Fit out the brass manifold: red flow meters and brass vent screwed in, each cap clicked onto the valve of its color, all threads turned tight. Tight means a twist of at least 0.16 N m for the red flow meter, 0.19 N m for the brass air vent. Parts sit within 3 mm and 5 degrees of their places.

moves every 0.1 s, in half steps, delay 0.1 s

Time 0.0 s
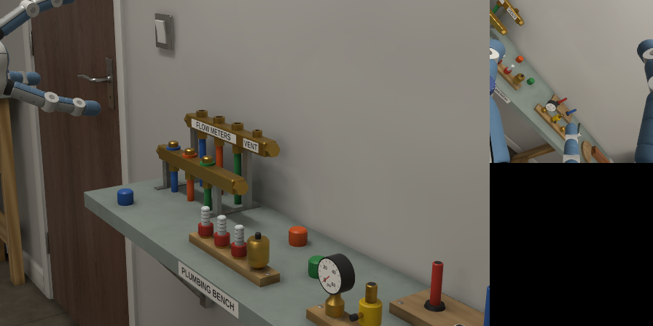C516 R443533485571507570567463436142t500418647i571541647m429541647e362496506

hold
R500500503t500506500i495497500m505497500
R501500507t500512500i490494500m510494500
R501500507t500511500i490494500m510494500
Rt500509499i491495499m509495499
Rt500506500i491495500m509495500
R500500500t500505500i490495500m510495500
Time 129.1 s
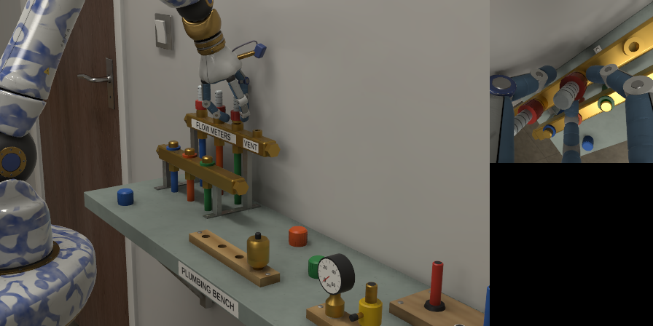C516 R498583634533592521453535419038t500473647i523514647m477513647e435501555

hold
Rt500503500i497498500m502499500
R500502500503504500500t500506500i495497500m504497500
R500504500503506500500i495497500
R500502500503510503500t500506500i495497500m504497500
R500500500508522506500t500506500i499499499m501500500
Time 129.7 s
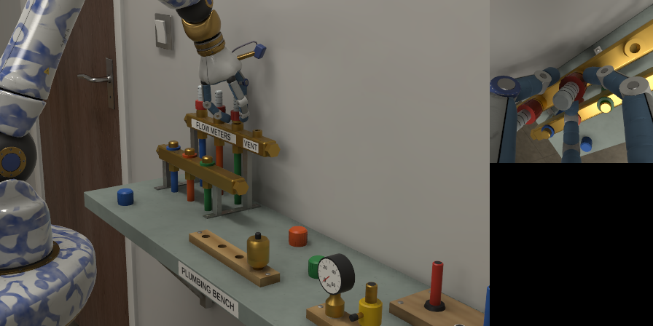C516 R498583635533592521450536421029t500478647i519511647m480511647e435500556

R500500500514538509500t500506500
R500500500522564515500t500502499i494497498m504497499
R500500500531588523500t500506496i487494495m510494495
R499500499536600526500t500510494i481492492m515491493
R500500500538602525500t500513493i479493490m516491491
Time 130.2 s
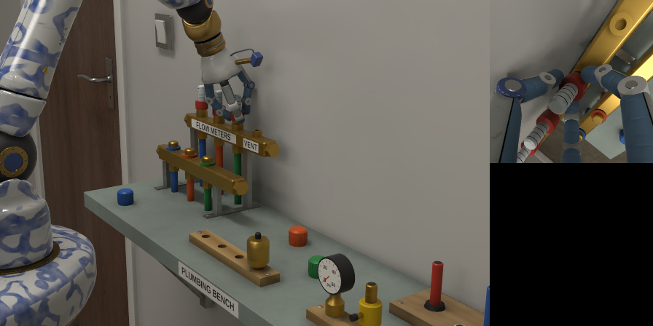C516 R498583634532592521414538467024t500482647i520508647m482511646e433500557

R499500501538604525500i479494491m515491492
R499500501536604526500i479495491
R500500503536602526500i479497492
R500502506538602525500
R500502506539602523500i479498492m516489491
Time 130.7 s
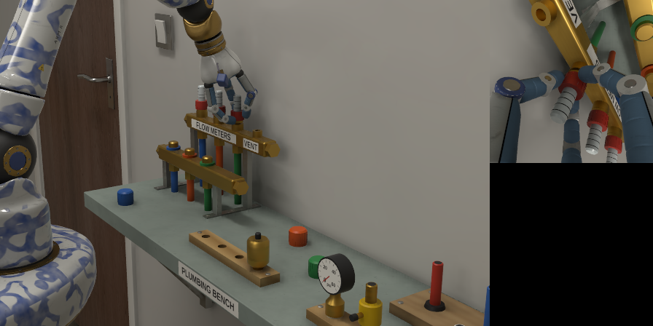C516 R498583634532592520417517554023t500483646i519506646m482511647e431500559

R500502506539604523500
R501502507539604523500t500511496i478499492m516488490
R501502507541602525500
R503502509541602525500e484502515
R503502509539604523500t500509496i477499491m517488489
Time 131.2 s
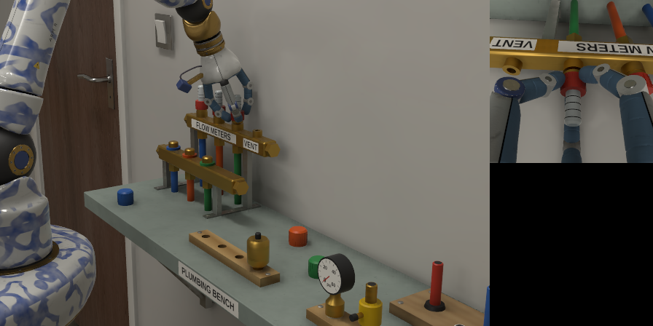C516 R498583633532592521506476597023t500484645i519508647m482511647e426500562

R504502510539604523500
R506504509539602523500
R507504507539602523500
R508506506538604525500t500509497i481494490m518491490
R508506506538604525500
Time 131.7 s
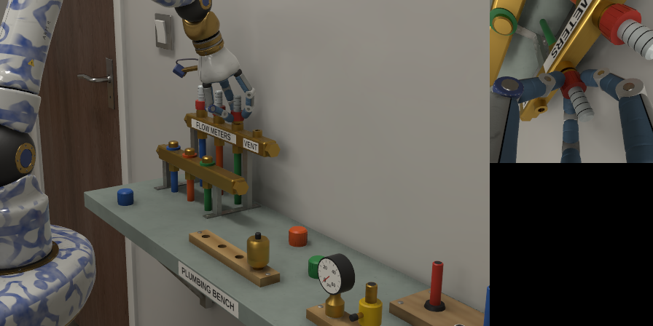C516 R497583634532592520584462538022t500483644i516511647m482510646e422501566

R507506504539604523500
R507506504539604523500
R506506503539602523500t500511496i479495489m515492493
R506506503538602525500m513492495
R506506503535596522500
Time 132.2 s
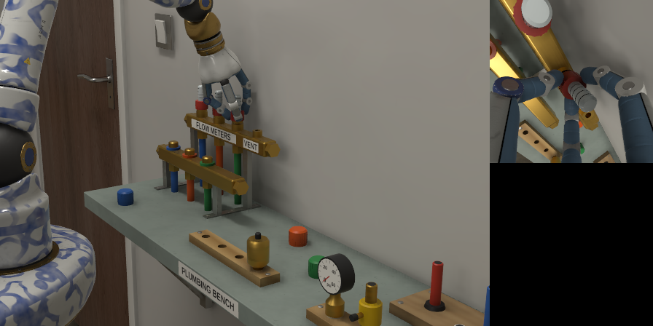C516 R498583634532592521585481451022t500482646i518509648m484510643e420501568

R507506504524562513500
R506506503510524504500
hold
Rt501513494m512492496
Rt500510496i484494492m509494497
